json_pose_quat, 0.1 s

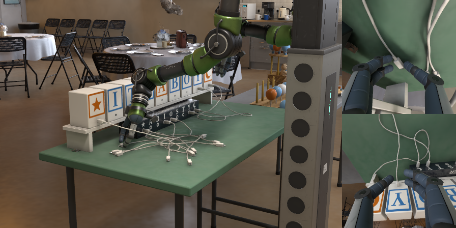R 381 -299 992, 26 1 -97, 0 100 1, 22, tips 0 -20 146, 12 19 146, -12 19 147. L 456 334 819, 32 20 -93, -69 72 -9, 22, tips 0 18 144, 12 -22 146, -12 -19 146. Base. Camera -579 1659 1328, 52 -82 -24, -85 -53 -1
{"right": {"position": [0.381, -0.299, 0.992], "rotation": [0.129, -0.001, 0.992, 0.003], "gripper": 0.022, "thumb": [0.000, -0.020, 0.146], "index": [0.012, 0.019, 0.146], "middle": [-0.012, 0.019, 0.147]}, "left": {"position": [0.456, 0.334, 0.819], "rotation": [0.189, -0.373, 0.908, 0.030], "gripper": 0.022, "thumb": [0.000, 0.018, 0.144], "index": [0.012, -0.022, 0.146], "middle": [-0.012, -0.019, 0.146]}, "base": [0.000, 0.000, 0.000]}

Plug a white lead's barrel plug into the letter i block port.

{"right": {"gripper": 0.021}, "left": {"position": [0.451, 0.339, 0.818], "rotation": [0.160, -0.405, 0.900, 0.028], "gripper": 0.027, "thumb": [0.000, 0.022, 0.146], "index": [0.012, -0.021, 0.147], "middle": [-0.012, -0.021, 0.147]}}
